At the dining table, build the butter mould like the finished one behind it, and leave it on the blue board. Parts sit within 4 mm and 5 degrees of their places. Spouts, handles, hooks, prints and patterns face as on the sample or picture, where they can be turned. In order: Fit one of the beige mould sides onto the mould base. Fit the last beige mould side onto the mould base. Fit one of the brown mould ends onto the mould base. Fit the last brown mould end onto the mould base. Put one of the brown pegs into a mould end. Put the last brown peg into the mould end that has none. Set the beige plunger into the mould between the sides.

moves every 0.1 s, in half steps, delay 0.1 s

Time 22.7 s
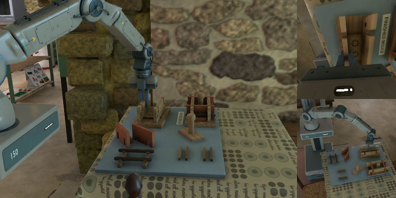C517 R495620598500600500598500478011e453512531

hold
hold
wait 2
R499498496
hold
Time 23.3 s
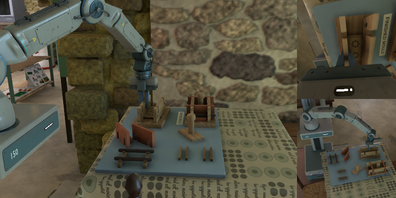C517 R495621598500600500598500478011e453513532

hold
R499502496
hold
R499502496
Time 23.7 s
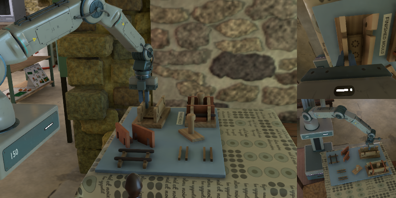C517 R495620598500600500598500478011e453513532

hold
hold
R499502496500500500527
R499500496
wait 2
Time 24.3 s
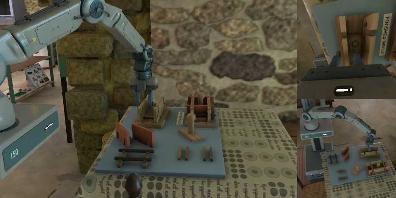C517 R495621598500600500598500478038e453513532

R499490496
R498470494500498500500
R497442490500494500500
R493416481500488500500
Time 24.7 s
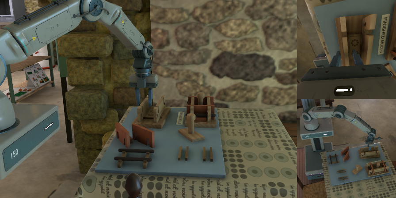C517 R495617598500600500598500479038e453511531

R487412462500484500500
R479424435500478500500e483440469
R474452410500474500500e485440461
R470478396500472500500
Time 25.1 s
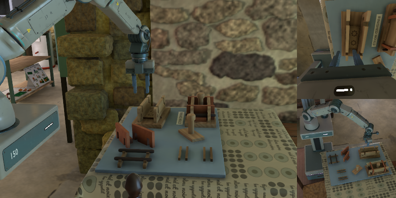C517 R492600589500600500600500492038e450497523

R469498390501472502500
R469502390501472502500
R469502390498472501500
R467500391498470501500
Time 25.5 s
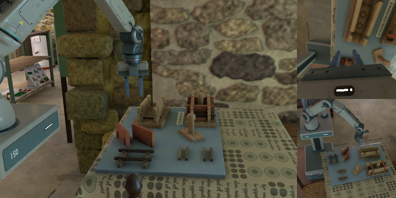C517 R486599567500600501599500512038e447483509

R467502391500470500500
R468504388500472500500
R472522400500474500500
R478554423499476502500
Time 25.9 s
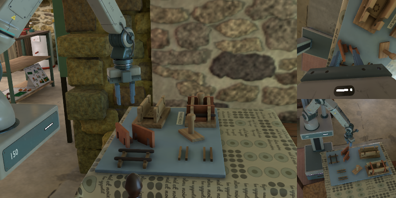C517 R479599545501600500595499532038e443474496

R487572454499482502500
R493566477498488501500
R495542491
R497520497500498500500
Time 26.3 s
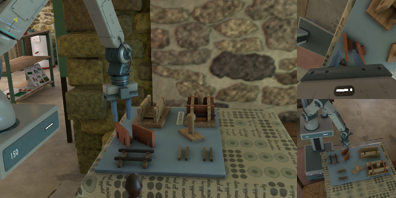C517 R477612537500600500591500543038e448477495

hold
hold
hold
R501518498
R501536498
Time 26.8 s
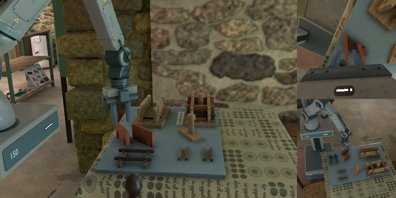C517 R476613537500600500590500543038e449478496

R499548498
R499548498
R499540496
R499530498
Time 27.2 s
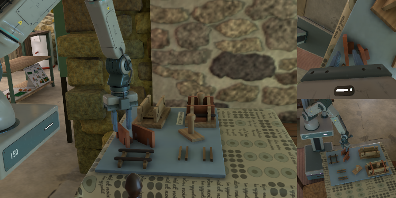C517 R477621537500600500590500543038e453483500

R500516500
hold
hold
hold
